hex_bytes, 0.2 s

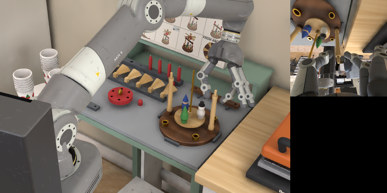R 241 904 1248, -20 87 -45, 84 -8 -54, 34, tips 0 -30 176, 30 112 167, 0 27 178, -30 107 170. Camera 1095, 1 59 81, 100 -2 0

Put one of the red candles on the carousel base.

7C37F673A7E580B7D0BBC80080080080084E7B980080080080083F7CC
